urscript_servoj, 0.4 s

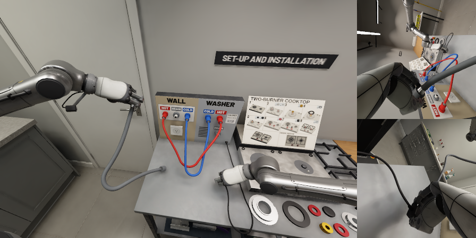R joints 49 65 -85 121 72 -23 -56, 503 -168 923, 40 14 -91, -35 94 -1, 22, tips 15 29 134, 25 68 136, 7 67 136, -11 47 60. L joints 36 87 -18 132 103 -42 -54, 574 258 1306, 67 -16 -72, 11 99 -12, 24, tips 15 -29 134, 25 -69 135, 7 -69 135, -11 -47 60. Torso joints 880. Base. Camera 142 13 1590, 77 11 -62, 14 -99 0
servoj([0.8543, 1.1419, -1.4824, 2.1195, 1.2493, -0.4080, -0.9842]) # right
rq_move(200) # right
set_thumb([0.015, 0.029, 0.134]) # right
set_index([0.025, 0.068, 0.136]) # right
set_middle([0.007, 0.067, 0.136]) # right
set_ring([-0.011, 0.047, 0.060]) # right
servoj([0.6305, 1.5124, -0.3171, 2.3060, 1.7979, -0.7325, -0.9510]) # left
rq_move(197) # left
set_thumb([0.015, -0.029, 0.134]) # left
set_index([0.025, -0.069, 0.135]) # left
set_middle([0.007, -0.069, 0.135]) # left
set_ring([-0.011, -0.047, 0.060]) # left
set_torso([0.880])
set_base([0.000, 0.000, 0.0000])

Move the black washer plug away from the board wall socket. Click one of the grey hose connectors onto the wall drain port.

servoj([0.6615, 1.0900, -1.4185, 2.2910, 0.8513, -0.5373, -0.7343]) # right
rq_move(238) # right
set_thumb([0.017, 0.058, 0.124]) # right
set_index([0.024, 0.054, 0.131]) # right
set_middle([0.006, 0.052, 0.129]) # right
servoj([0.5513, 1.4900, -0.3679, 2.3189, 1.7495, -0.7092, -0.9489]) # left
rq_move(233) # left
set_thumb([0.015, -0.066, 0.119]) # left
set_index([0.023, -0.051, 0.129]) # left
set_middle([0.006, -0.051, 0.127]) # left
set_base([0.000, 0.000, 0.0002])
